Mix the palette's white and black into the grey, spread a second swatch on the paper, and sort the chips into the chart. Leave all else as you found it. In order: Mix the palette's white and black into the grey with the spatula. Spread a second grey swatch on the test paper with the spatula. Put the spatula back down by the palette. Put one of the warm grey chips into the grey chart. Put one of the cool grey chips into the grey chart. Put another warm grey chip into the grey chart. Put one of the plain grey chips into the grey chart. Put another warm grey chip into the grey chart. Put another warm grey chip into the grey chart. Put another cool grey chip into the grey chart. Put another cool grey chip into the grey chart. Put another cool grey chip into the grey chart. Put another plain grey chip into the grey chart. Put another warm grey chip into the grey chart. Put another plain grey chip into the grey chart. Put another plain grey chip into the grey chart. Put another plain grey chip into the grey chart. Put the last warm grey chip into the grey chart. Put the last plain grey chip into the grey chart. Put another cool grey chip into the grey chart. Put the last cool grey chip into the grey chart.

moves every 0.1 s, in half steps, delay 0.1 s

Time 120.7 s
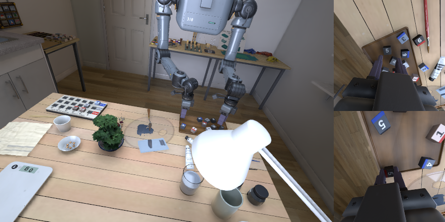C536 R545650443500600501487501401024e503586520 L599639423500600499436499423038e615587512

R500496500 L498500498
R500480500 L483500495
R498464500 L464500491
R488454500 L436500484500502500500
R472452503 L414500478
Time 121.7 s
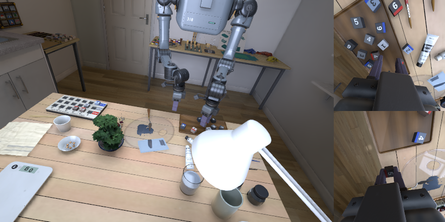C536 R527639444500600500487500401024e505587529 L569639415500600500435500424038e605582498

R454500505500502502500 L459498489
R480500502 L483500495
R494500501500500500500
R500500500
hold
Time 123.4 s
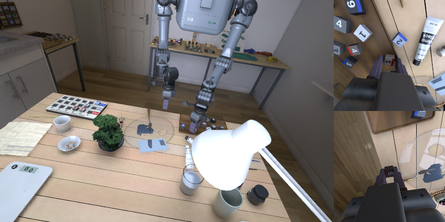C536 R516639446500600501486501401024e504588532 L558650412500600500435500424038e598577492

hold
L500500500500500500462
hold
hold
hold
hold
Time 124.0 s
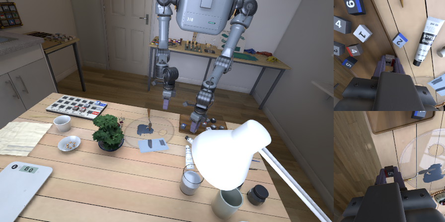C536 R516639446500600501486501401024e504588532 L558650412500600500435500424025e598577492

hold
R500500498 L500498500
R495500485 L500484500
R489500465 L500468502
R480498441 L499454506
R473498422 L497450517500504500500
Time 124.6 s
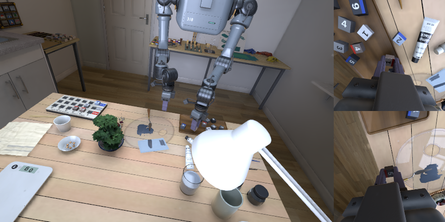C536 R514639440500600501486501401024e503587529 L558645413500600500435499424024e599578493

R471500414 L489466541500516500500
R472500418 L485488562500530500500
R478500439 L489500559500536500500
R487500462 L493502540502534500500
R494498481 L497500519502522500500
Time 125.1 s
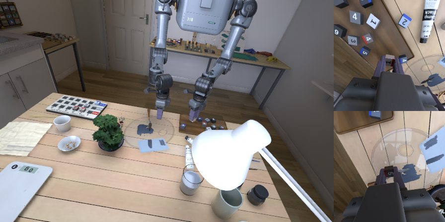C536 R507639420500600501486501401024e498581507 L556639426500600499418499443024e603583503

L499500504
hold
hold
hold
B500496500
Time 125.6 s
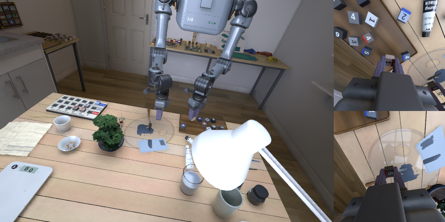C536 R507639419500600500486501401024e498581506 L556639426500600500416499446024e603583504

B500489500
B500481500
B500473500
B500467499
B500460499
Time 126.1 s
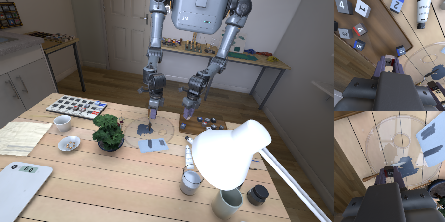C536 R497639420500600501486501401024e490581507 L546639427500600500416499446024e596583504

B500454500
B500449500
B500444499
B500440499
B500436500
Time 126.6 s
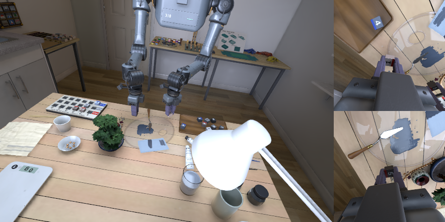C536 R466639423500600501486501401024e457581510 L514639430500600500416499446024e562583507

B500433500
B500432499
B500431499
B500431499
B500431499
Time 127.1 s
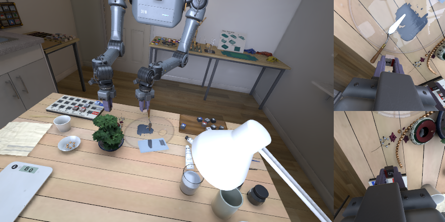C536 R431639427500600501486501401024e427581514 L480639434500600500416499446024e532583510

B500433499
B500435500
B500439500
B500443499
B500447499
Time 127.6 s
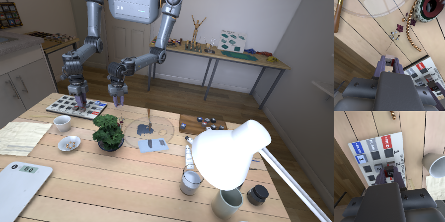C536 R391639431500600501485501401024e383581518 L440639438500600500415499447024e489583515

B500452500
B500458500
B500464499
B500471499
B500479500
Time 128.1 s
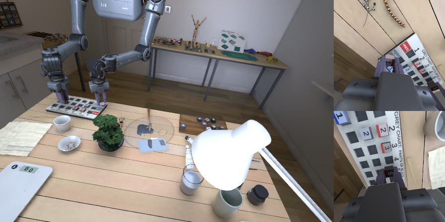C536 R370639433500600501485501401024e364581520 L419639440500600500415499447024e469583517

B500486500
B500493500
hold
hold
hold
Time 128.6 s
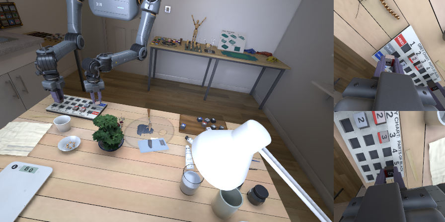C536 R365639434500600501485501401024e357581521 L414639440500600500415499447024e462583517

hold
hold
hold
hold
R500512498
R497526496500498500500
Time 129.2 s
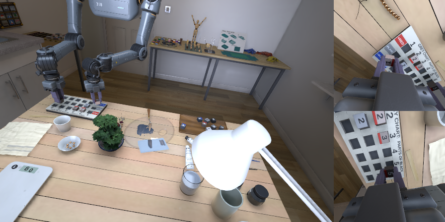C536 R365639434500600501485501401024e357581521 L414639440500600500415499447024e462583517

R497528496
R500524498
R502514500
hold
hold
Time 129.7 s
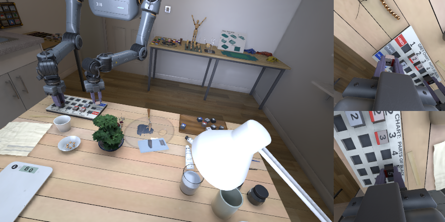C536 R365645433500600501486501401024e355581520 L414639440500600500415499447024e462583517

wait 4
R502506502
R504510501
R502512502
R500510500
R498506498
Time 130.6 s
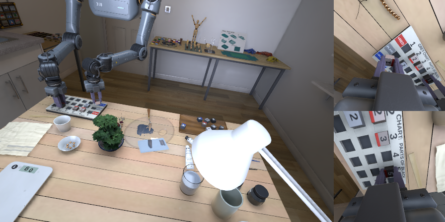C536 R365647433500600501486501401024e354581520 L414639440500600500415499447024e462583517

hold
R500500500
hold
R500502500500500500510
R500500500500500500508
hold
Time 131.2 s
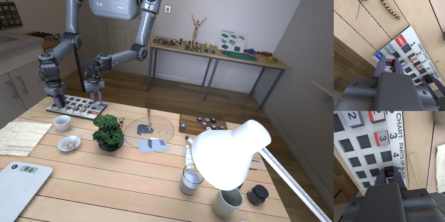C536 R365648433500600501486501401024e354581520 L414639440500600500415499447024e462583517

hold
R500498500 L500500498500502500500
R500486500 L493500487500516500500
R500472500 L486500472500530500500
R490462500 L478498453500536500500
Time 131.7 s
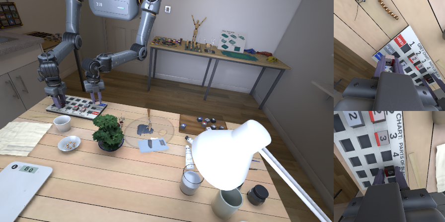C536 R365647433500600501486501401032e354581520 L413639439500600500413500451024e462583516

R478460500 L475498446500538500500
R472474502500504500503 L482498463500548500500
R472492504500506500500 L493500487500560500500
R483502507502508500500 L502502502500564500500
R496502503500508500500 L503502504500564500500
